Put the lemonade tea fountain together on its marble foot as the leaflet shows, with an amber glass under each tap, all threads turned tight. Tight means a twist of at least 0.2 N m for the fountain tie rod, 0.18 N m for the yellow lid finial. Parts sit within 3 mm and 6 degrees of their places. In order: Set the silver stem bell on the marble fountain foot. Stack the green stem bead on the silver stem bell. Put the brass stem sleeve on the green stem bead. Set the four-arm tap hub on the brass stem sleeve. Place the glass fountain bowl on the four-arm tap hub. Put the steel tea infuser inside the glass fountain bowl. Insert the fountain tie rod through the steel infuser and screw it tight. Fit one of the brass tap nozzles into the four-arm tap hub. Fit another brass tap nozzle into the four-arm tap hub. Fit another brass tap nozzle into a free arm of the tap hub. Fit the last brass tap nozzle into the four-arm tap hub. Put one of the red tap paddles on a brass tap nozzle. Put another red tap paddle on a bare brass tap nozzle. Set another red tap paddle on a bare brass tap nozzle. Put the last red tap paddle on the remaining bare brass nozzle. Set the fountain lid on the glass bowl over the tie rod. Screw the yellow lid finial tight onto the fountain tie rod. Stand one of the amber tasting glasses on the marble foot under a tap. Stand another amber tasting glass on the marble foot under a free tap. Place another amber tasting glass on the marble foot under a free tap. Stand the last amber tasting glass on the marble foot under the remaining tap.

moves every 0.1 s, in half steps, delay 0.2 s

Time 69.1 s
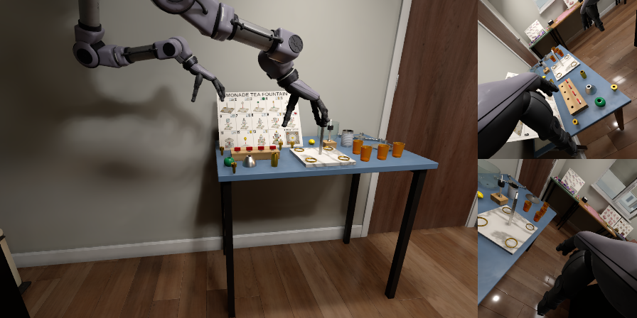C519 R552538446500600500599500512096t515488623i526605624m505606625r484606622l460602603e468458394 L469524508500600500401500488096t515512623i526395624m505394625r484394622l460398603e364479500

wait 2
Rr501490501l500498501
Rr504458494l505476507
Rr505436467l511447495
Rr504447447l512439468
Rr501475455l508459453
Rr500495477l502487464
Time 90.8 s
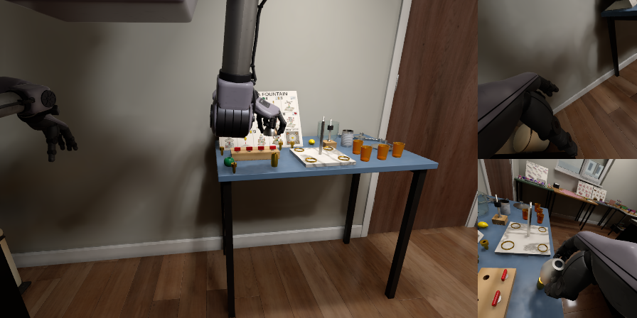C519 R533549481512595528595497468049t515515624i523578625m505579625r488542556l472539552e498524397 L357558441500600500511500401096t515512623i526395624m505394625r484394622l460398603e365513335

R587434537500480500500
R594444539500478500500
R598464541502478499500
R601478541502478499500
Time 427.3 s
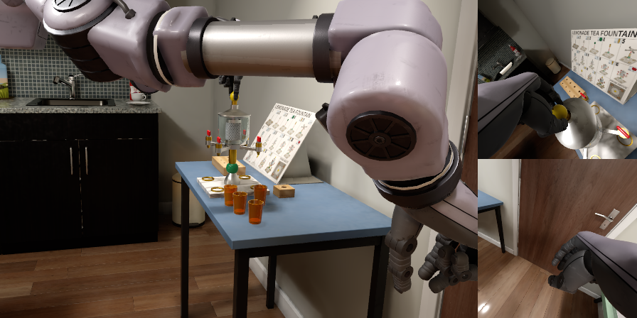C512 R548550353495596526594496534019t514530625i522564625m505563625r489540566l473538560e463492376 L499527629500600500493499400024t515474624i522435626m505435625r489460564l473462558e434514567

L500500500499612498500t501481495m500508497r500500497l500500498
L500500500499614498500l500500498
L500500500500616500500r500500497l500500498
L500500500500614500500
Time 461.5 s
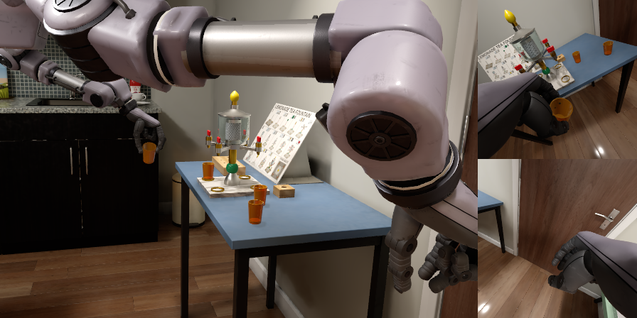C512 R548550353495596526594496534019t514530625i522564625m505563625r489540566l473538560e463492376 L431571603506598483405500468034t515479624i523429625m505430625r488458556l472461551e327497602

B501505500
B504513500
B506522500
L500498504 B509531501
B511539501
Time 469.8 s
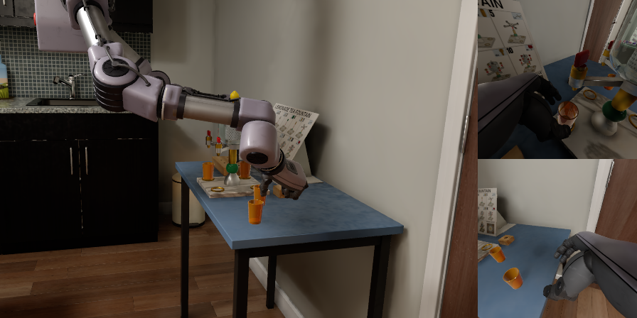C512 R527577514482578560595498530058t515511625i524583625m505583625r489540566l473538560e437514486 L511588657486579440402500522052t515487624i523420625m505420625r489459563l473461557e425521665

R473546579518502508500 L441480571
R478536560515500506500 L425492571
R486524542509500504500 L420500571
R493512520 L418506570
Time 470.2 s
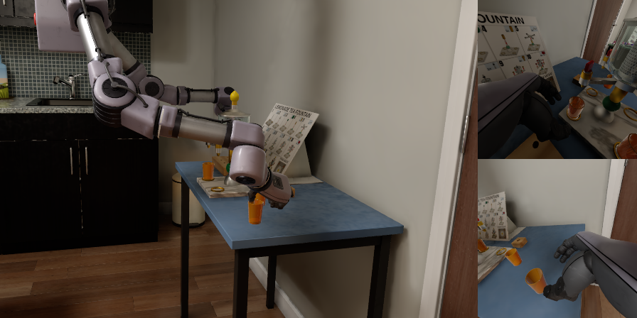C512 R520588534478567571596500530058t515510625i524583625m505583625r489540566l473538560e434525497 L502581673487579440402500522052t515487624i523420625m505420625r489460566l473462559e413529674

R497504506 L420510569
L421512568
L427512566
L441510551
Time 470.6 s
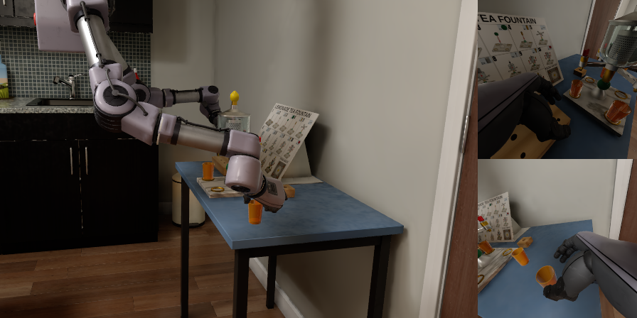C512 R519590538477565573596500530058t515510625i524583625m505583625r489540566l473538560e433526498 L485582688487579440402500522052t515487624i523420625m505420625r489460566l473462559e398532684

L461508533
L482504517
hold
hold
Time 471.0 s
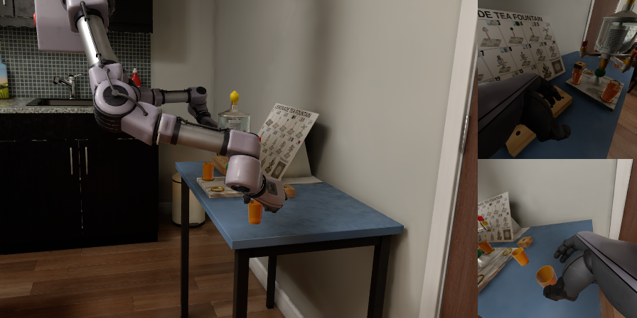C512 R519590538477564573596500530058t515510625i524583625m505583625r489540566l473538560e433526498 L474584697487579440402500522052t515487624i523420625m505420625r489460566l473462559e391532690

hold
R493500520
R486502537
R486516537502500499500
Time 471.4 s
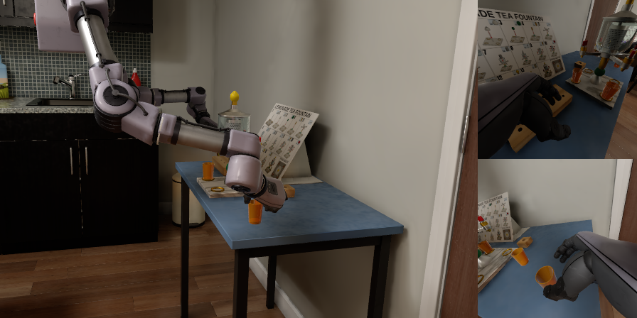C512 R519590538477565573596500530058t515510625i524583625m505583625r489540566l473538560e433526498 L474584698486578439402500522052t515487624i523420625m505420625r489460566l473462559e391532690

R490528524
R497534511
R499536503
R500526500
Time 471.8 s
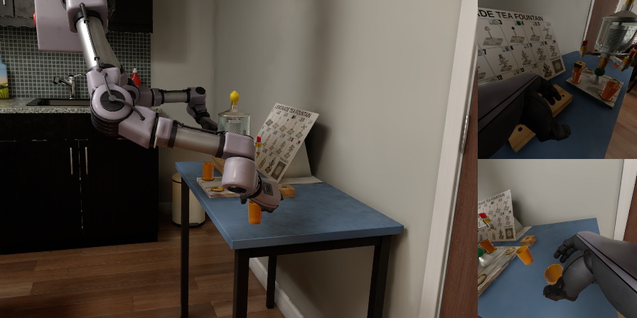C512 R517593544478564573596500529058t515510625i524583625m505583625r489540566l473538560e431529501 L474584698486578439402500522052t515487624i523420625m505420625r489460566l473462559e391532690

hold
hold
hold
hold
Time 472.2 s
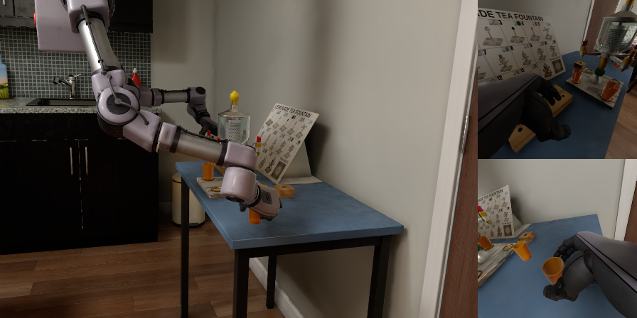C512 R516598545478564573596500529058t515510625i524583625m505583625r489540566l473538560e433530504 L474584698486578440402500522052t515487624i523420625m505420625r489460566l473462559e391532690

hold
R502500499
hold
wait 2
Rt500503500i500498500m500498500
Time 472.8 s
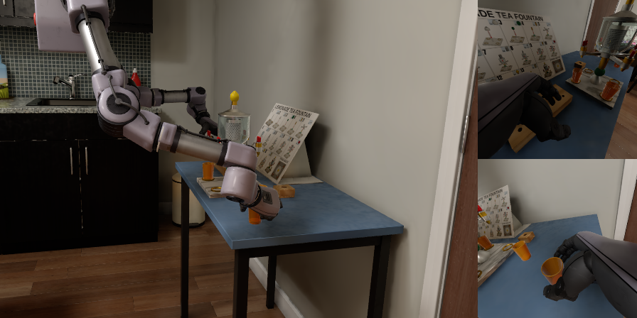C512 R517598544478564573596500529058t515511625i524583625m505583625r489540566l473538560e433530505 L474584698486578439402500522052t515487624i523420625m505420625r489460566l473462559e391532690

Rt500506500i500495500m500495500
Rm500495500
Rt500505500i500495500m500495500
Rt500504500i500495500m500495500
Rt500504500i500495500m500495500
Rt500504500i500495500m500495500
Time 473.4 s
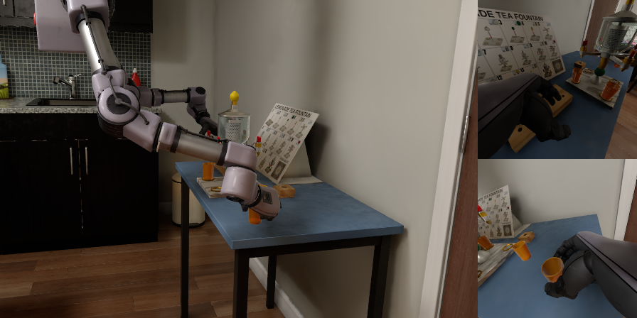C512 R517598544478564573596500529046t515517625i523578625m505577625r489540566l473538560e433530505 L474584698486578439402500522052t515487624i523420625m505420625r489460566l473462559e391532690

Rt500504500i500495500m500495500
Rt500505500i500495500m500495500
Rt500500499i500501500m500495500
R499500498t500504499i500499500m500499499
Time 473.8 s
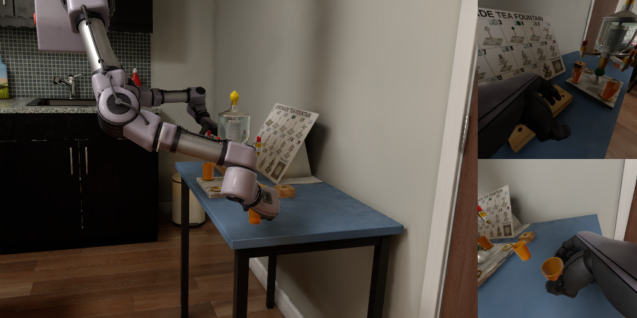C512 R517598544478564573596500529037t515520625i523572626m505571626r489540566l473538560e433530505 L474584698486578439402500522052t515487624i523420625m505420625r489460566l473462559e391532690

Rt501509498i500497499m500498498r500500498l500500498
Rt501515498i500494499m500496498r500500497
Rt501513498l500500497
R500496500m500494499r500500497
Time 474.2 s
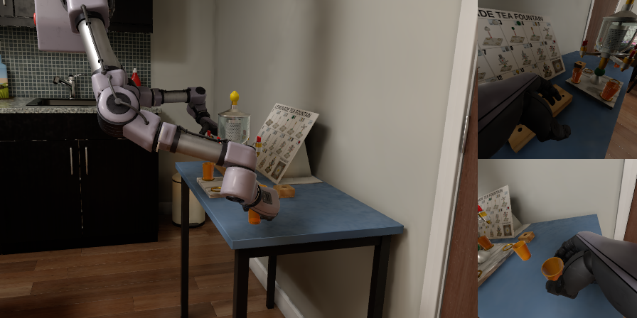C512 R516598544478564573596500529036t515521624i523572625m505571625r489540565l473538559e433530504 L474584698486578439402500522052t515487624i523420625m505420625r489460566l473462559e391532690

R501480502t501511498i500494499r500500497l500500498
R498464505l500500498
R492456518500494500500m500494498r500500497l500500498
R484460536500490500500
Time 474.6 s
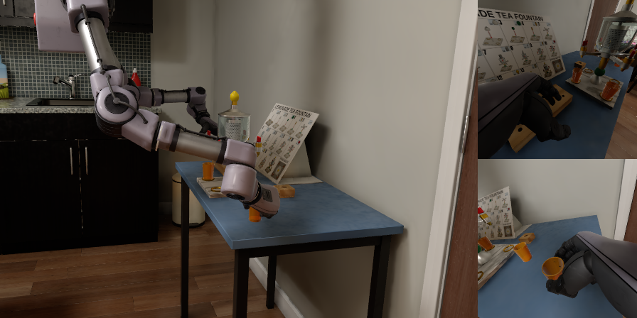C512 R517595545478564573596500529035t515522624i523572625m505571625r489540561l473538556e432530503 L474584698486578439402500522052t515487624i523420625m505420625r489460566l473462559e391532690

R475464562500484500500r500501497l500501498 L500500500
R465472581500480500500
R458482594500478500500
R457494597500478500500r500501498l500501498
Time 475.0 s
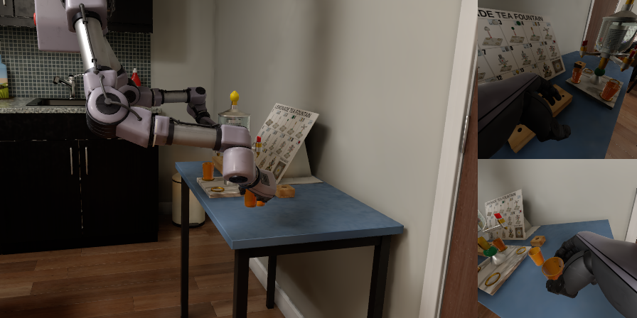C512 R512587554471565571593500538035t515522624i523572625m505571625r488541558l473538554e428530501 L474584697486578439402500522052t515487624i523420625m505420625r489460566l473462559e391532690

R457498599503476501500
R458500598503476501500
R458500598500476500500
R458500598500478500500
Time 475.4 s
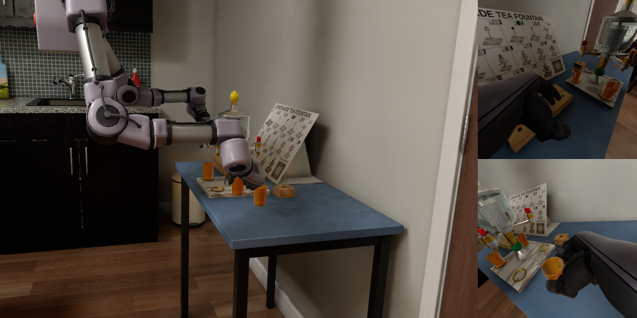C512 R503586574460564566585500552035t515522624i523572625m505571625r488542556l472539552e424537512 L474584698486578440402500522052t515487624i523420625m505420625r489460566l473462559e391532690

R458498598500478500500
R459498596500478500500
R463500587500478500500
R469506572500482500500
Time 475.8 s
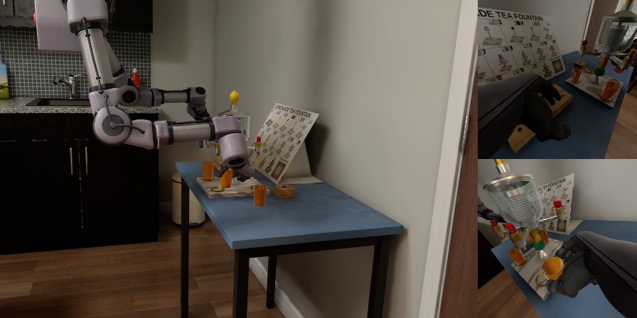C512 R494586594450564558576500565035t515522624i523572625m505571625r488542556l472539552e422542529 L474584698486578440402500522052t515487624i523420625m505420625r489460566l473462559e391532690

R481514545500490500500
R490520519500496500500
R497516504
hold
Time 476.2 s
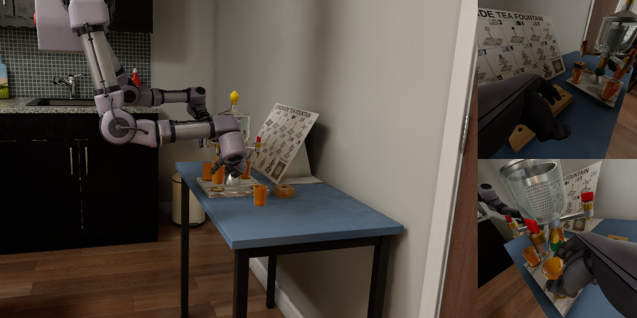C512 R488588607444564553569500573035t515522624i523572625m505571625r488542556l472539552e422544543 L474584698486578440402500522052t515487624i523420625m505420625r489460566l473462559e391532690

hold
hold
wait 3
R500504500
R499508498499500498500
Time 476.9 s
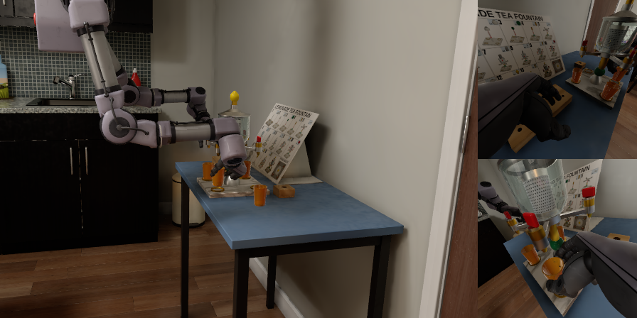C512 R488589607444564553568500573035t515522624i523572625m505571625r488542556l472539552e422544544 L474584698486578439402500522052t515487624i523420625m505420625r489460566l473462559e391532690

R498510496
R498510496501500497500
R499510498
R499512498
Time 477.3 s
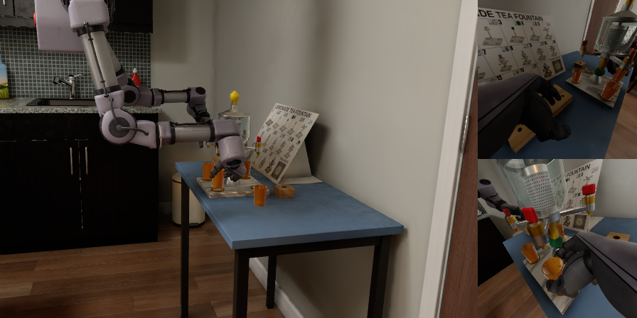C512 R487591606445565552568499573035t515522624i523572625m505571625r488542556l472539552e422544544 L474584698486578439402500522052t515487624i523420625m505420625r489460566l473462559e391532690

R500512500
R500512500
hold
hold
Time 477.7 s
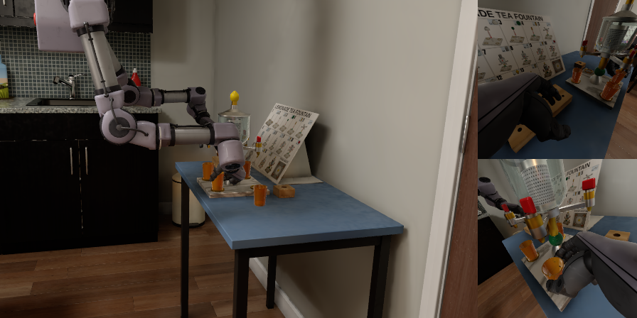C512 R487594606445565553568498573035t515522624i523572625m505571625r488542556l472539552e422544544 L474584698486578439402500522052t515487624i523420625m505420625r489460566l473462559e391532690

hold
Rt500507499i500496499m500497499r500501500
Rt500501500i500499500m500499500r500501500
Rt500499500i500501500m500501500r500499500
R500502500r500499500
Rt500499500i500501500m500501500
Rt500499500i500501500m500501500
Rt500496500i500504500m500504500
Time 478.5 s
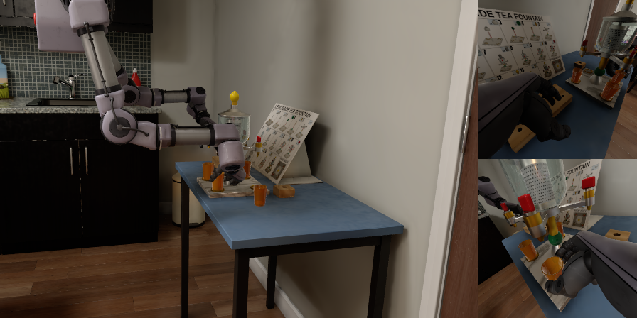C512 R487594606445565553568498573039t516520625i523574625m505572625r488542556l472539552e422544544 L474584698486578439402500522052t515487624i523420625m505420625r489460566l473462559e391532690

R502498499t500493500i501507500m500508500r500499504l500499503
R509486491t500491500i501509500m500510500r500499505l500499504
R522472481r500499508l500499505
R536466471499502498500i500503500l500499505
R547466465496506497500r500500505
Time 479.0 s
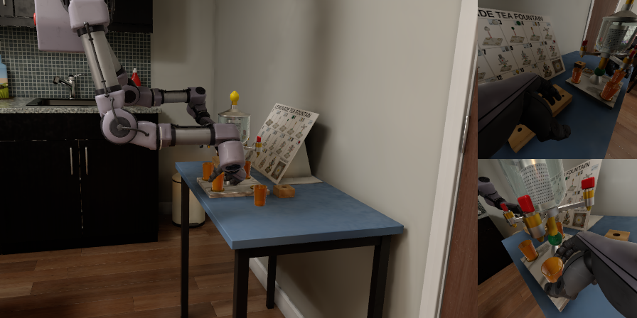C512 R488593606445565553568499573051t515514625i523580625m505579625r488541559l473539554e423544543 L474584698486578440402500522052t515487624i523420625m505420625r489460566l473462559e391532690

R564470451494512497500
R581474439493516495500l500500501
R590478435492518493500
R590480435491518491500
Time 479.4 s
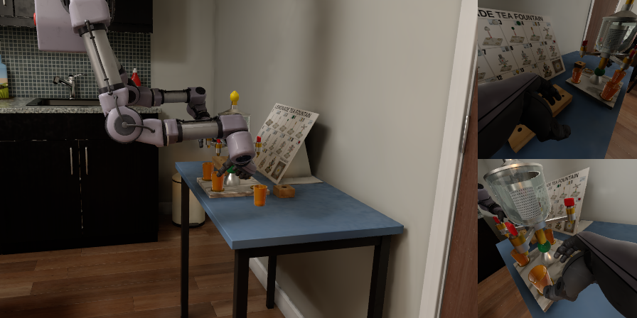C512 R500586596450568554573499569058t515510625i524583625m505583625r489540566l473538559e431541535 L474584698486578439402500522052t515487624i523420625m505420625r489460566l473462559e391532690

R585494439490518494500
R578510446490518494500
R561524457493516495500
R540530469493512495500
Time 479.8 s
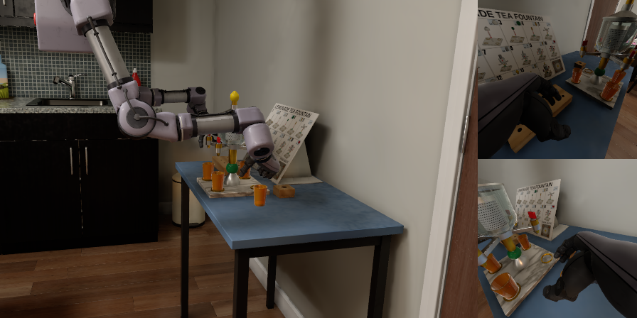C512 R519584583460573555581500559058t515510625i524583625m505583625r489541566l473538559e441536530 L474584697486578439402500522052t515487624i523420625m505420625r489460566l473462559e391532690

R519524485
hold
R503502501
hold
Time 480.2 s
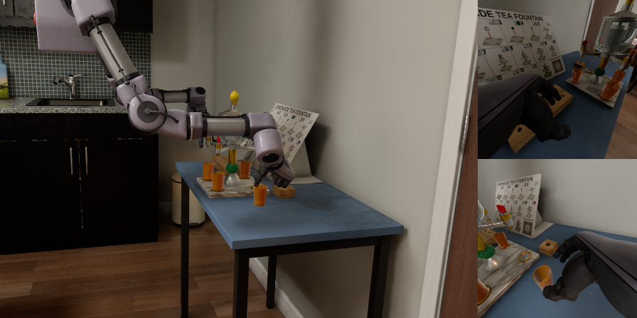C512 R526588577465576554585500553058t515510625i524583625m505583625r489541566l473538559e445534530 L474584698486578439402500522052t515487624i523420625m505420625r489460566l473462559e391532690

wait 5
R498500501
hold
hold
hold
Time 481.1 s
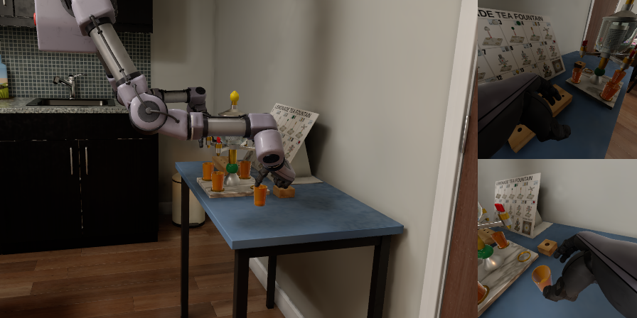C512 R527588578466577554585500553058t515510625i524583625m505583625r489541566l473538559e445534530 L474584698486578439402500522052t515487624i523420625m505420625r489460566l473462559e391532690

R491502512
R482506526
R475512534
R478514530
R484524520
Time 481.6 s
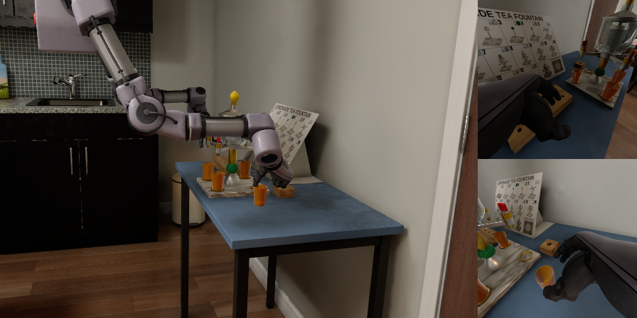C512 R525589580466577554585500553058t515510625i524583625m505583625r489541566l473538559e443535532 L474584697486578439402500522052t515487624i523420625m505420625r489460566l473462559e391532690

R491532509
R497534504
R501530502
R502518499
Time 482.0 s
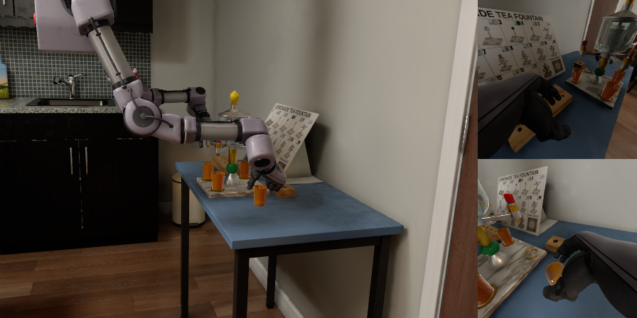C512 R521594585466577554585500553058t515510625i524583625m505583625r489541566l473538559e440537535 L474584698486578440402500522052t515487624i523420625m505420625r489460566l473462559e391532690

hold
hold
hold
Rt500502500i500498500m500498500
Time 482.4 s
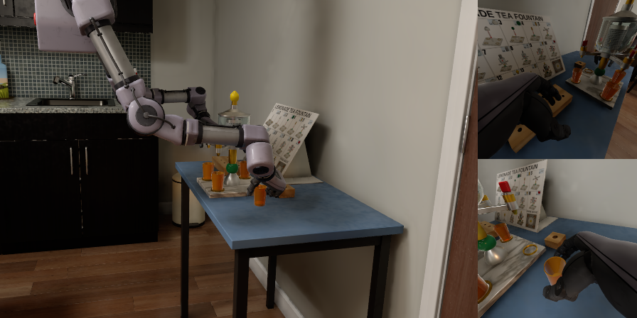C512 R521598585466577554585500553058t515510625i524583625m505583625r489541566l473538559e442536536 L474584698486578439402500522052t515487624i523420625m505420625r489460566l473462559e391532690

Rt500505500i500495500m500495500
hold
Rt500504500i500495500m500495500
Rt500504500i500495500m500495500
Rt500504500i500495500m500495500
Rt500504500i500495500m500495500
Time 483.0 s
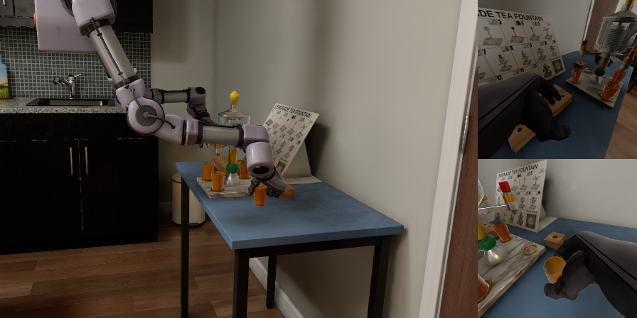C512 R521598585466577554585500553049t515514625i523578625m505578625r489541566l473538559e442537536 L474584698486578439402500522052t515487624i523420625m505420625r489460566l473462559e391532690

Rt499504500i500495500m500495500
Rt499504500i500495500m500495500
Rt500505500i499495500m500495500
Rt500501500i500499500m500499500
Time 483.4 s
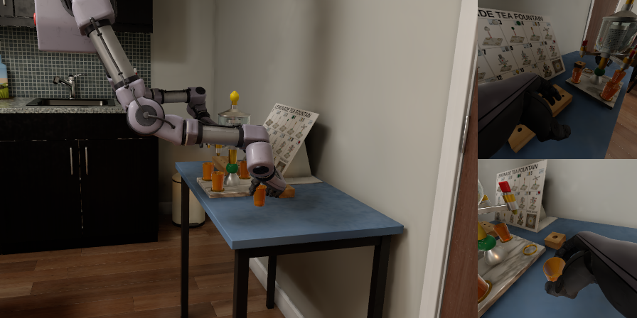C512 R521598585466577554585500553039t515519625i523572625m505572625r489541566l473538559e442537536 L474584698486578439402500522052t515487624i523420625m505420625r489460566l473462559e391532690

Rt501506499i500498499m500498499r500500499
Rt501511498i500496499m500496498r500500497l500500497
Rt501513498i500495499m500495498
R500496500r500500497
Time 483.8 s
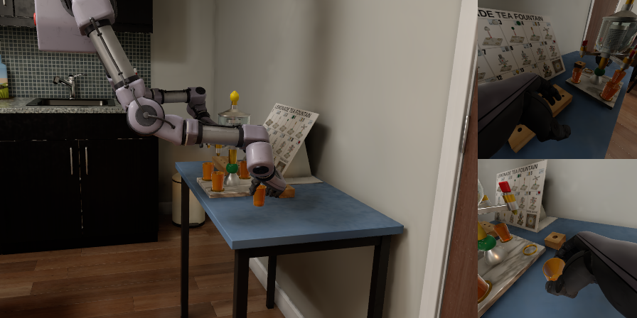C512 R521598585466577554585500553035t515520625i523570625m505570625r489541565l473538559e442537536 L474584698486578439402500522052t515487624i523420625m505420625r489460566l473462559e391532690

R500480500t501512498i499493499m500493499r500500497l500500498
R500460500m500493498l500500498
R500446504500496500500r500500497l500500498
R501444513500490500500
